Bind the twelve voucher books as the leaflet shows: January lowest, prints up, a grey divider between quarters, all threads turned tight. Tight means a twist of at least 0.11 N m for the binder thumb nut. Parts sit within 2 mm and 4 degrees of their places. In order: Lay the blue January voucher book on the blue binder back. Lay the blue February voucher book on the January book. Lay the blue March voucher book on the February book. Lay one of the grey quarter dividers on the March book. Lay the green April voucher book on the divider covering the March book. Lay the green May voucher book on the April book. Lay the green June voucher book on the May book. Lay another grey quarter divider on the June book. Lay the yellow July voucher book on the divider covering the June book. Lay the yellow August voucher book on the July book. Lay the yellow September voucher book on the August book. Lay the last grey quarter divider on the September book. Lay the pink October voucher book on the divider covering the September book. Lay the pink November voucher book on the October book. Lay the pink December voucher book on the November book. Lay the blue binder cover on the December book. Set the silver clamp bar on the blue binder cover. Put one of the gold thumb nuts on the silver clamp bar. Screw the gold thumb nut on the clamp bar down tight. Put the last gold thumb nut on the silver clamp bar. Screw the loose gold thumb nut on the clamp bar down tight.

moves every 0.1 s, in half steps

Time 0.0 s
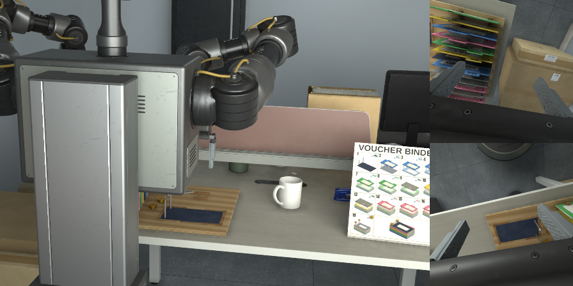C515 R488621630500600500401500515110e545532636 L394609691500600500401500514110e352523650

hold
B500500502
B500500508
B500500517
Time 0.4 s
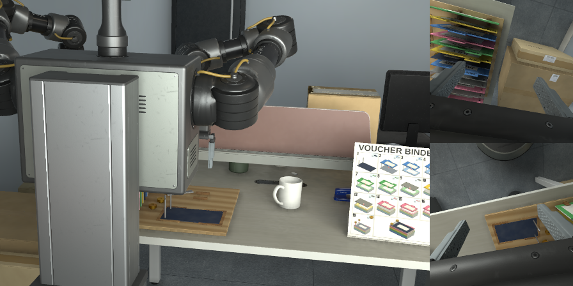C515 R487621631500600500401500513110e544532637 L392609691500600500401500513110e351523649

B500500526
L496500498 B500500535
L496500498 B500500543
L496500498 B500500549
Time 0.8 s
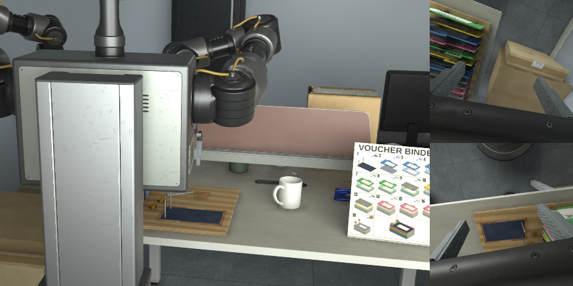C515 R477621635500600500400500502110e535532646 L376609684500600500400500502110e341523639

R498500499 B500500556
B500500562
B500500569
L496500498 B500500572
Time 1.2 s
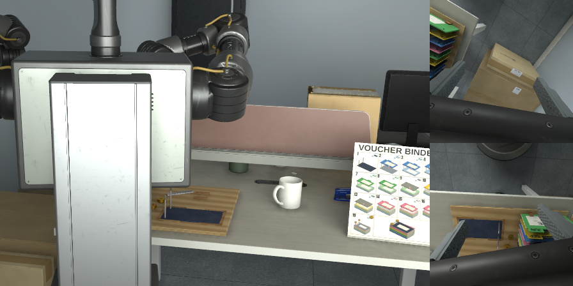C515 R459621638500600500401500483110e514532660 L351609667500600500401500483110e325523618

R498498499 B500500576
B500500580
L501498498 B500500583
B500500584
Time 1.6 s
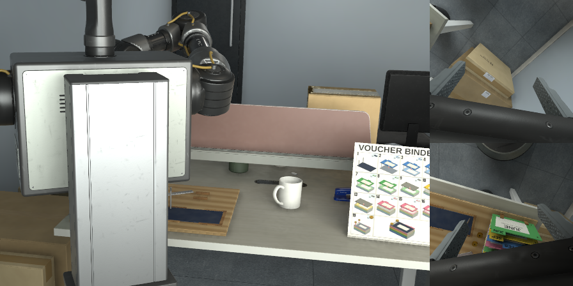C515 R436621638500600500408500460110e485532672 L323609641500600500408500460110e310523587

B500500583
B500500585
B500500583
B500500581
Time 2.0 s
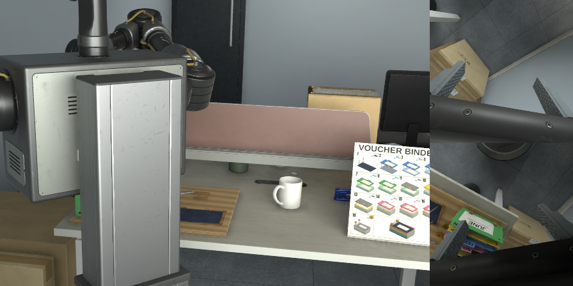C515 R413621633500600500421500439110e452532677 L303609607500600500421500439110e304523552

B500500578
B500500575
B500500570
B500500564
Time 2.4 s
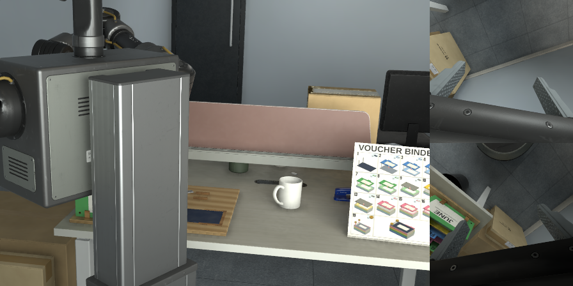C515 R394621623500600500436500423110e422532675 L293609574500600500436500423110e305523520

B500500558
L501500503 B500500551
B500500545
R502500501 B500500537
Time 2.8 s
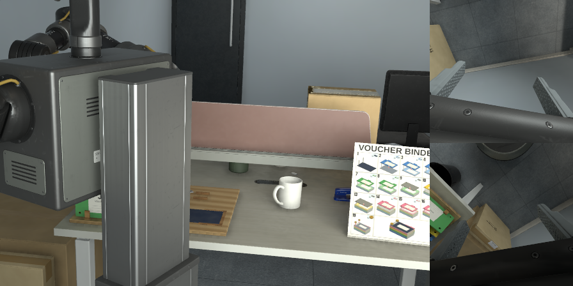C515 R383621614500600500448500415110e401532669 L290609551500600500448500415110e311523498

L501498503 B500500528
B500500520
R501500503 L503498503 B500500511
R503500503 L502500505 B502500504
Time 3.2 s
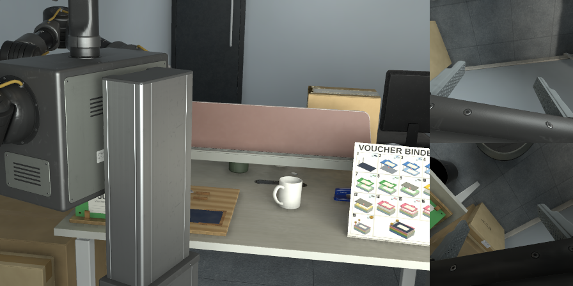C515 R379621610500600500452500412110e393532666 L290609543500600500453500412110e314523489

B509500500
L499500502 B521500500
B533500500
B545500500
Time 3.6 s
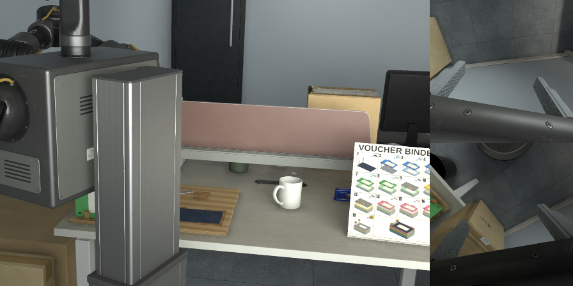C515 R371621615500600500452500412110e386532670 L281608548500600500453500412110e307523493

B554500500
B559500500
B564500500
R500500500 B564500500
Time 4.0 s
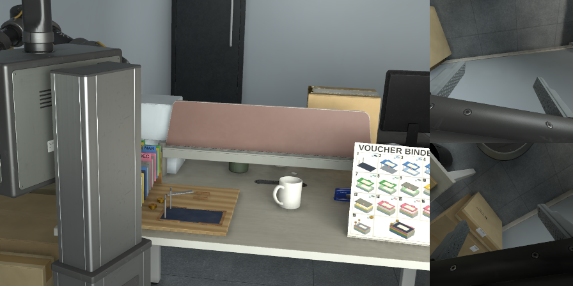C515 R348621628500600500452500412110e364532682 L258609560500600500453500412110e285523505

B563500500
B559500500
B553500500
B544500500
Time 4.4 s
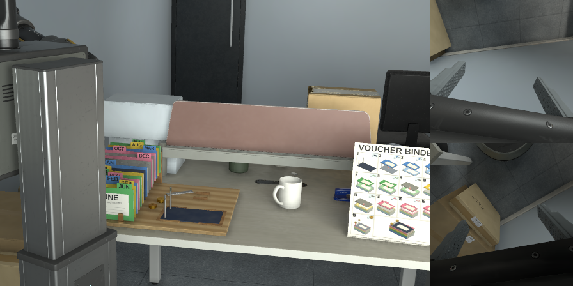C515 R326621640500600500452500412110e342532694 L236609572500600500453500412110e263523517

B533500500
B521500500
B509500499
B501500496
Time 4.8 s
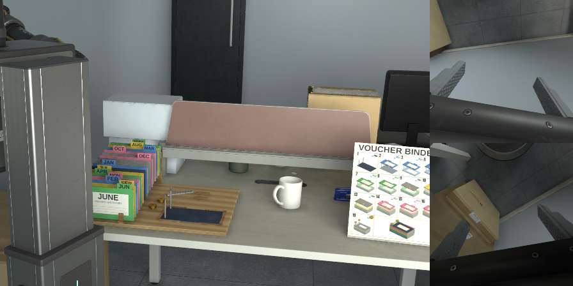C515 R319621643500600500452500412110e333532698 L229609576500600500452500412110e254523522

B499500490
B500500483
B500500475
R498502506 L498502506 B500500468
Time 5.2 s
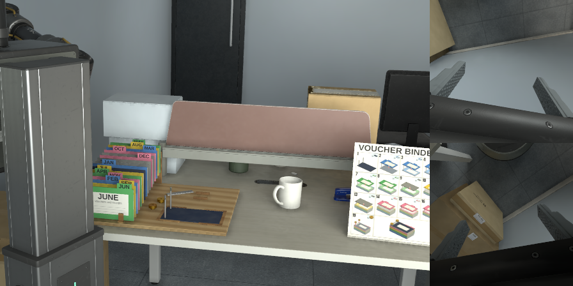C515 R324621647500600500447500415110e339532701 L230609585500600500448500415110e252523528

L500500504 B500500462
B500500455
L504498502 B500500450
B500500444
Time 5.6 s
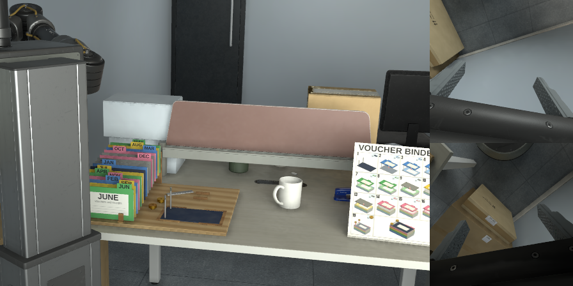C515 R334621655500600500436500423110e356532706 L233609606500600500436500423110e247523546

R502500501 B500500438
L499500502 B500500433
B500500430
L502498501 B500500426
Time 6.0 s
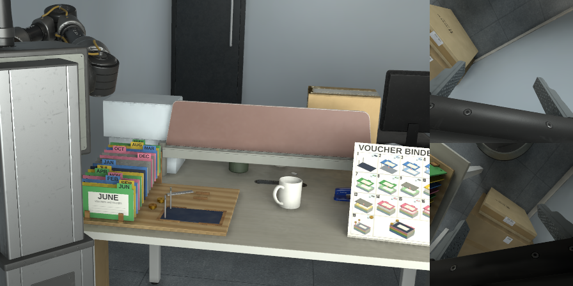C515 R352621664500600500422500437110e382532710 L243609637500600500422500437110e244523574

B500500422
L502500501 B500500419
B500500417
B500500416
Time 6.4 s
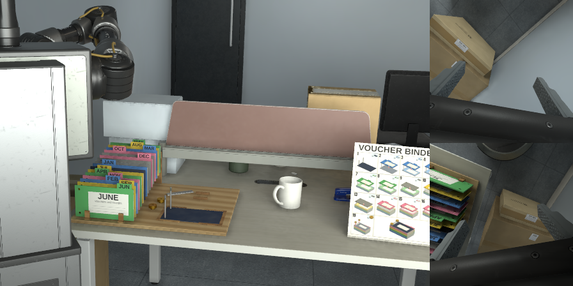C515 R374621670500600500409500458110e414532707 L262609671500600500409500458110e248523608

B500500414
B500500414
B500500414
B500500414
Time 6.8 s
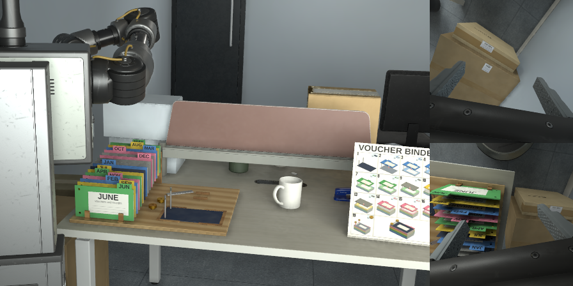C515 R399621671500600500402500482110e447532697 L291609699500600500402500482110e261523643

B500500416
B500500419
B500500421
B500500425
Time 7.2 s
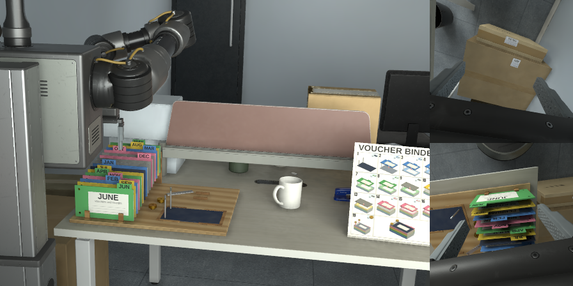C515 R422621665500600500400500506110e475532679 L323609719500600500400500506110e281523672

B500500429
B500500433
B500500437
B500500443
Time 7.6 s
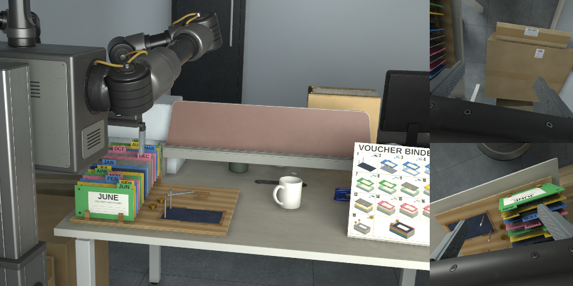C515 R439621657500600500403500526110e494532659 L353609729500600500403500526110e303523691

L498498499 B500500449
L496500498 B500500454
B500500461
L498500499 B500500468
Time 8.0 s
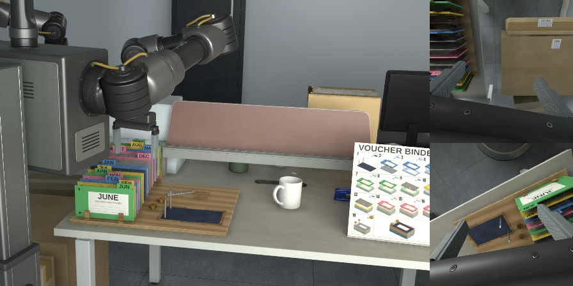C515 R449621650500600500407500538110e505532643 L372609732500600500407500538110e320523702

R497500501 B500500475
B500500481
L498500499 B500500489
L496500500
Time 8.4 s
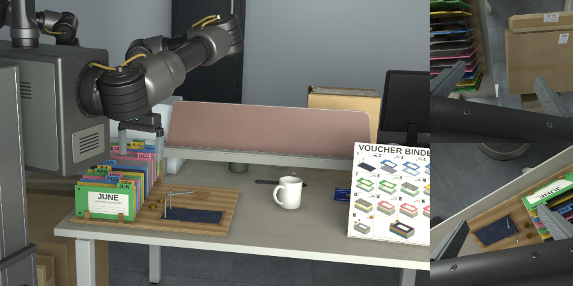C515 R452621647500600500409500542110e508532637 L380609733500600500409500542110e327523705

hold
hold
hold
hold
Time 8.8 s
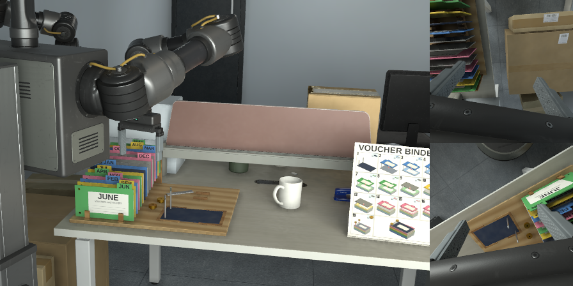C515 R452621647500600500409500542110e508532637 L379609733500600500409500542110e327523705

R502500501500502500500 L503500499500502500460
R502504505500518500500e494484498 L506502496499518502460
R506506511500540500500e495480496 L509506493499540502460
R510510522500566500500e499494497 L517510490500566504460
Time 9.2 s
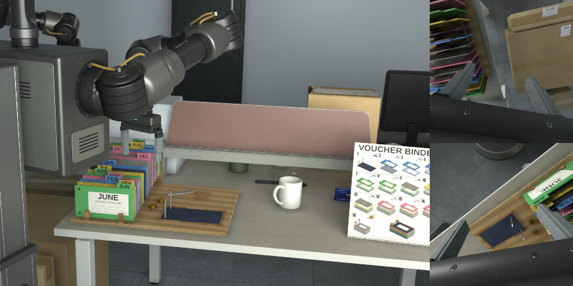C515 R452622648500600500415500553110e507530636 L381609732499600500415500553081e329522705

R513514527500588500500e506512500 L525514487500588506460
R516518530500600500500e507522503 L532516485501600507460
R517518533502602501500e506518502 L532516485500600506460
R515520532500602500500e499504502 L530516484500602506464
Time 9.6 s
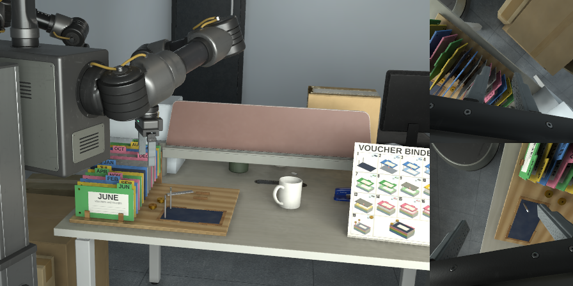C515 R456626655500600500475500597110e509533637 L387613729495600502474497597028e337520705

R513518531500602500500e495496502 L528516484500602506500e538500498
R513516531500602500500e497504503 L528516486500602506500e532508502
R513516531502602501500e503516503 L530518486500602506500e532504500
R515518532500602500500 L531516487501604507500e530506500
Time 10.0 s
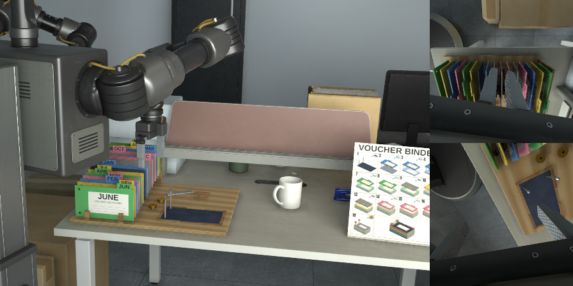C515 R458629661500600500544500590110e508534637 L393617726493600506544497590014e344521705

R517518531501602498500 L532516485501604507500e525510502
R516518530501604498500 L533516483501602507500
R513518531503604499500 L532516485500602504500
R513518531502602501500 L532516485504602502500e508506501
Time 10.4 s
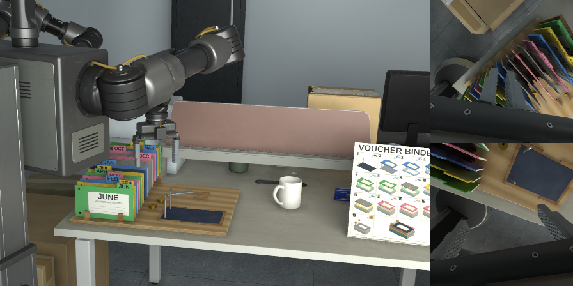C515 R461633668500600500593500537110e509539639 L400620723496599512593500538014e349522705

R515518532500602500500e496512505 L534516486505602498500e491514507
R515518532500602500500e491502507 L536516487506602496500e486512507
R514516534501602498500e492508508 L535516484504604495500e490508504
R513516531500600500500e498522506 L533516483504602495500e492504503
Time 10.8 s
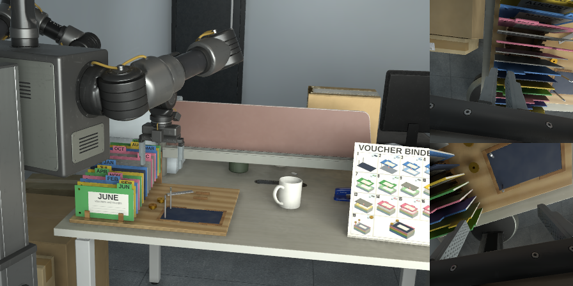C515 R464637674500600500594500467110e508542640 L406623720508599514594497467014e348524706

R513518531502602501500e500530506 L536516482504602495500e492506503
R516518530502604501500e497524507 L536516480506602496500e497508503
R516520530500602500500e490512509 L536516480507602494500e492524510
R515518532500602500500e489512511 L534516480507604494500e494528510
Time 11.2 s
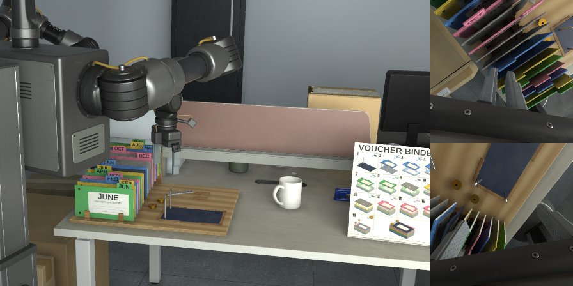C515 R467640680499600500557500418110e507546641 L413626717518598509557497418014e347526706

R513520531501602498500 L532520481504602495500e503524508
R512538529500594500500 L529536482504594495500e517528507
R512558524500578500500 L526556485503578497500e516550513
R509564515500548500500 L515562489503550497500e514558514
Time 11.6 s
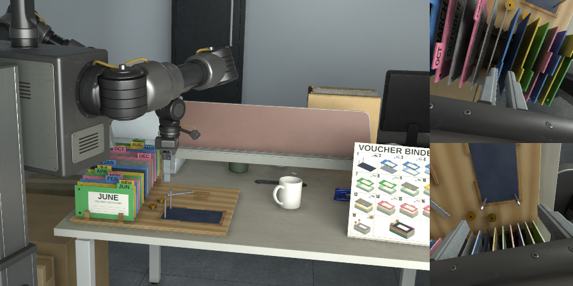C515 R470649686500600499490499400110e505554643 L420635713524597497491499400014e349533708

R504554506501520498500 L506554496503522499500e509546510
R500532500 L498532499
R498512499502500501500 L499512497500500500500
R498500499502500501500
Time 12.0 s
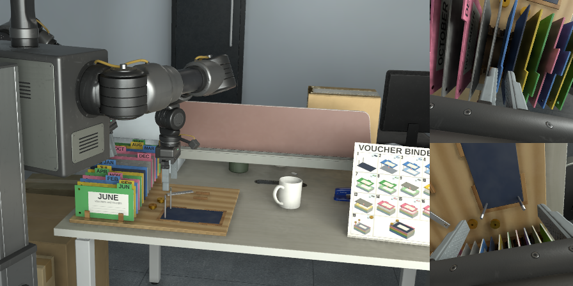C515 R470655687500600500486500401110e504559644 L420641713524597497486500401014e351540710

R501498498
hold
L497508501
L497520501
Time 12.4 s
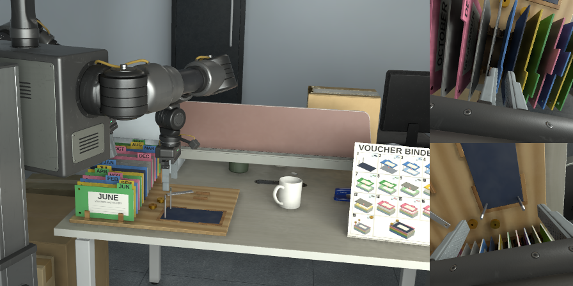C515 R470655687500600500486500401110e504559644 L420642713524597497486500401014e351540710

L500534500
L502542501
L502542501
L500536500
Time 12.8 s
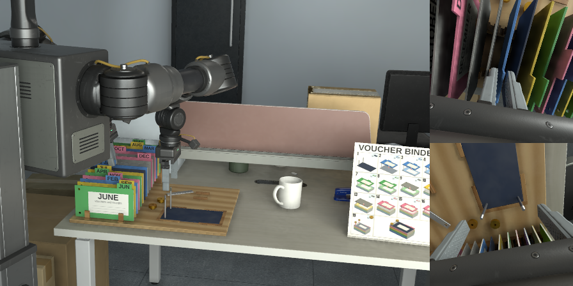C515 R470655687500600500486500401110e504559644 L420649713524597497486500401014e352546711

L498524499
L498512499
L500502500
hold
L500498500500500500486
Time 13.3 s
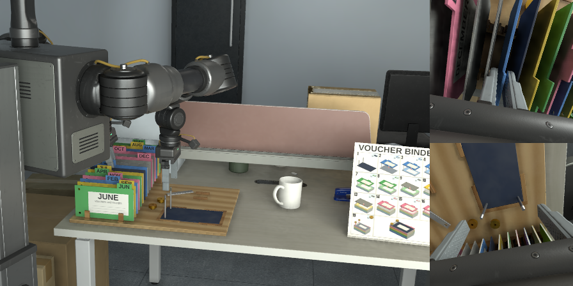C515 R470655686500600500486500401110e504559644 L420652713524597497487500401014e353548711

hold
L500500500
hold
hold
hold
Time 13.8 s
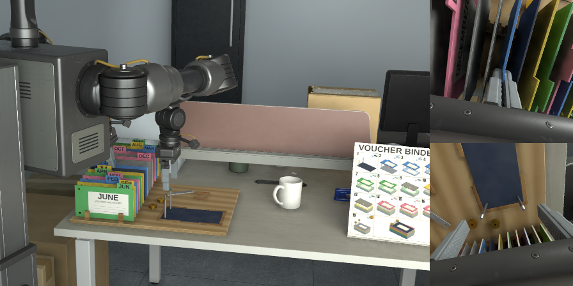C515 R470655686500600500486500401110e504559644 L420652713524597497486500401003e353548711

R498492495504496500500 L501478498
R495484487509494499500 L503452499
R491476479515490500500 L512416498
R491474475518488499500 L521396496
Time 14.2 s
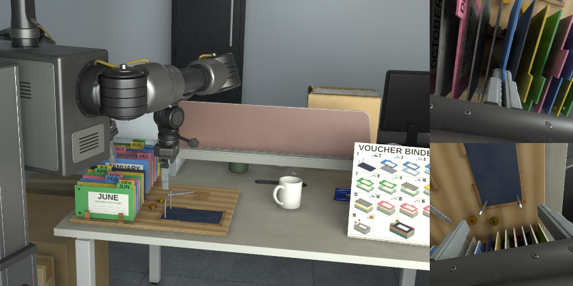C515 R469653685500600504489504401110e508558642 L420646713524597496486500401003e352542710

R491472475519488497500 L535384495e513420479
R490472476518488499500 L542390492498500499500e523426475
R488474478518488499500 L554402490491496496500
R488474478518488499500 L557424489483492495500
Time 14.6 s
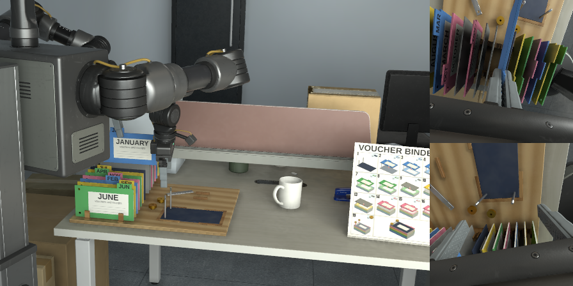C515 R467647679501598519499519402110e514554637 L429622711525597495487498401003e355528706

R485472483520486498500 L554460490473486491500
R484470491522486498500 L546494489468484489500
R478470500523484497500 L541514489464482487500
R473470508525482497500 L541516491464482487500
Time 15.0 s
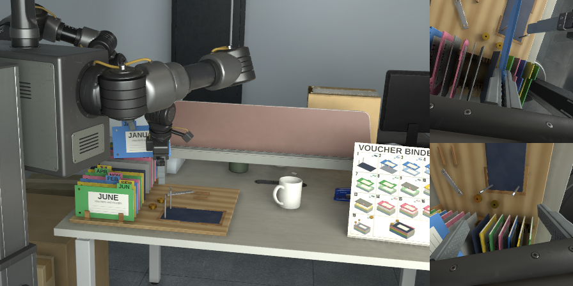C515 R464641677500594534509534406110e517552635 L439617709532592478497478403003e358533707

R468470519529480497500 L541516491464482487500
R467470527531480498500 L543512490464482487500
R466470534532480496500 L544512488466480488500
R463470537532480496500 L543512490466480488500
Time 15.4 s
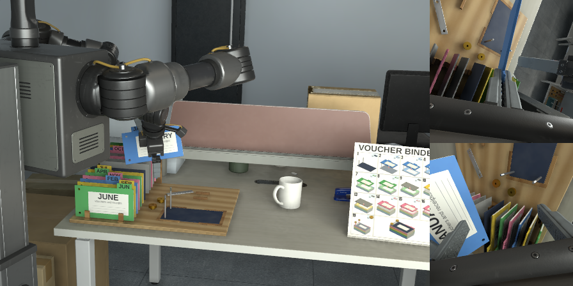C515 R457635682495585553522552418110e516552635 L448620707544581461506454411003e359545709

R460470538532478496500e499512502 L542512492464482487500
R462472534529480497500 L540510493466484488500
R471476527525484497500 L534510492472486490500
R482482518518488499500 L525506493481488494500
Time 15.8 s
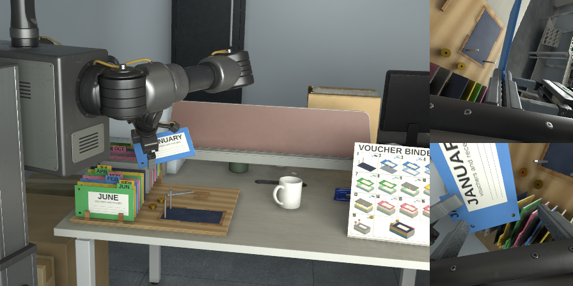C515 R451630689490574567533566432110e516555635 L455622706553568450512436424003e361558710

R490490509 L512502496491494496500
R497496503 L505498498496498498500
hold
L498500499
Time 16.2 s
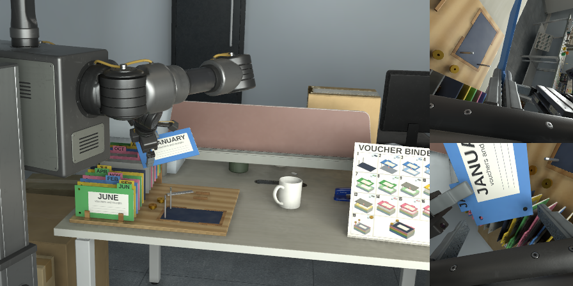C515 R449628691487570570536569437110e517557634 L457623705557564448513430429003e361560710

hold
R500506504
R500518515
R500524520
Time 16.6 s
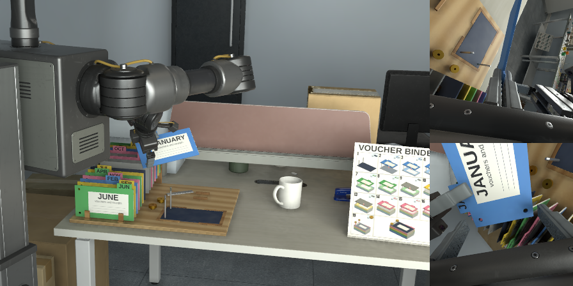C515 R449629692487570570536569437110e517558634 L457623705557564448513430429003e361560710

R499520517
R497510512
R498506506
R498502504
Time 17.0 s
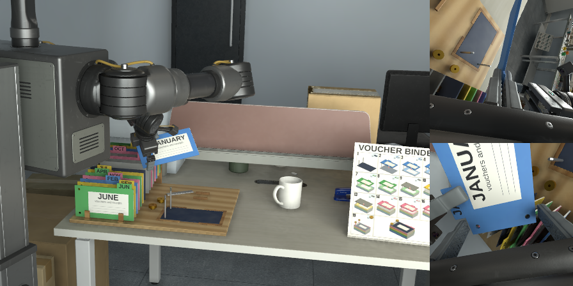C515 R449632695487570570536569437110e517562634 L457623705557564448513430429003e361560710

hold
hold
R500500500500500500485
hold
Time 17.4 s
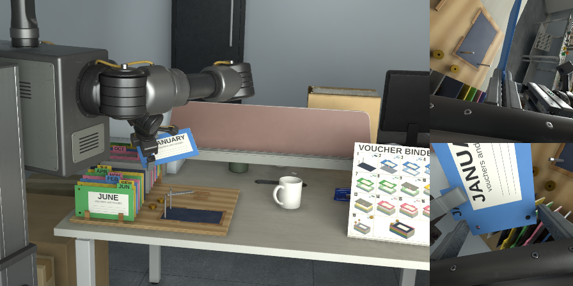C515 R449632695487570570536569437108e517562634 L457623705557564448513430429003e361560710

hold
hold
L500500500500500500511
hold
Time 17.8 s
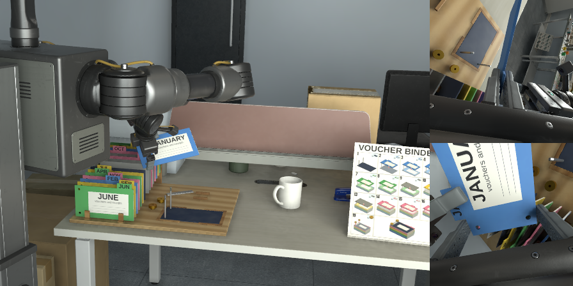C515 R449632695487570570536569437104e517562634 L457623705557564448513430429007e361560710

hold
hold
L497498501
L490488509
R501500498 L477476519
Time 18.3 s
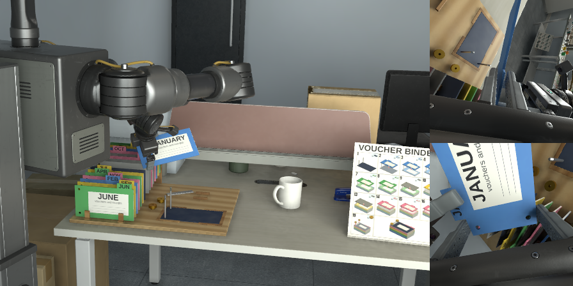C515 R449633695487570570536569437104e517562634 L456622706557564448513430429014e360560710

R505504498495504502500 L456466523506504502500
R511508494488508502500 L440468518513508505500
R520514493478514502500 L439486496521512511500
R528520490471520503500 L446512473526516515500
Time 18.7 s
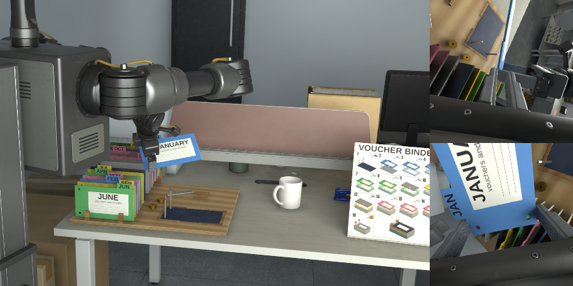C515 R451635694491577563530563428104e516560635 L445618707550572452512439422014e353552711

R533524488466522503500 L453524461530518517500
R533524488464522502500 L456528460530518517500
R533524488465522501500 L456526460530518517500
R531522487467522501500 L452526460529518519500
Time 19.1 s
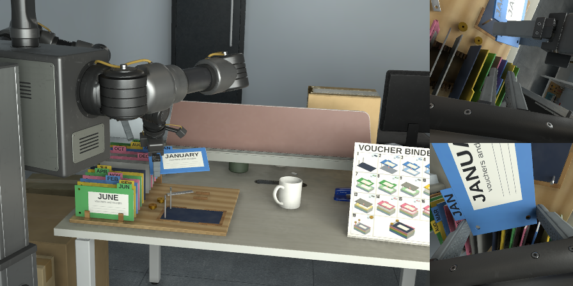C515 R458640692498590543516543411104e513556638 L436623700536586463507458409014e351544711

R530522486466522503500e484490513 L452524460530518517500
R530522486466522503500 L453524461530518517500
R531522487466522503500 L455524462530520517500
R531522487467522501500 L454524464529518519500e528464486
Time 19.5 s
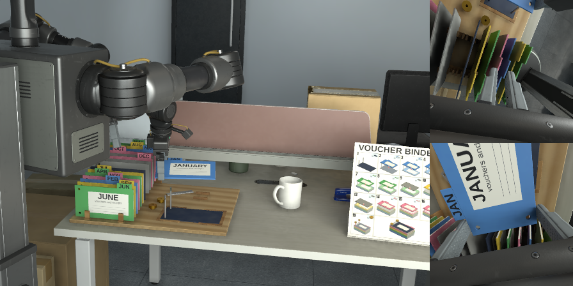C515 R464644689500597523502523403104e510556640 L427628693523594477500476403014e353537709

R530522486467522501500 L454524464527518518500e535468484
R527528487469522502500e475498518 L454526464528518516500
R519542491478516502500e473502517 L460544466526516515500
R512556496487508501500 L468562474521512513500
